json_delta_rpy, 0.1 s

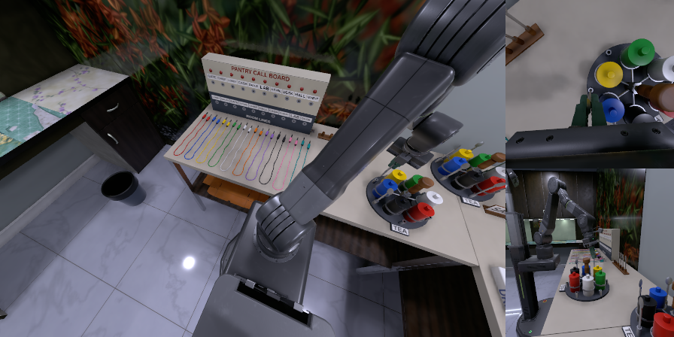R 472 -355 152, 21 -12 -97, -50 -87 0, 5. Base. Camera -102 25 699, 53 21 -82, 37 -93 0

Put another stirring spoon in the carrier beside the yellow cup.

{"arm": {"position": {"x": 0.4, "y": -0.1, "z": -6.3}, "grip": 0.00}}
